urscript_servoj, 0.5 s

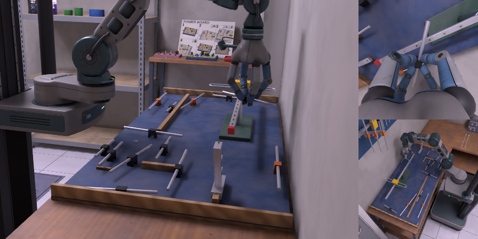R joints 16 -23 30 76 1 74 -16, 666 5 178, 0 0 -100, 93 37 0, 20, tips 0 -19 157, 22 0 157, 0 20 157, -22 0 158. Torso joints 583. Base. Camera 714 -1145 445, -20 93 -29, 97 22 3
servoj([0.2806, -0.3967, 0.5233, 1.3246, 0.0095, 1.2888, -0.2749])
rq_move(223)
set_thumb([0.000, -0.019, 0.157])
set_index([0.022, 0.000, 0.157])
set_middle([0.000, 0.020, 0.157])
set_ring([-0.022, 0.000, 0.158])
set_torso([0.583])
set_base([0.000, 0.000, 0.0000])

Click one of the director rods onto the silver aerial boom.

servoj([0.1894, -0.5431, 0.4977, 1.4039, -0.0074, 1.2378, -0.5317])
rq_move(246)
set_thumb([0.000, -0.013, 0.154])
set_index([0.010, 0.000, 0.152])
set_middle([0.000, 0.010, 0.152])
set_ring([-0.009, 0.000, 0.152])
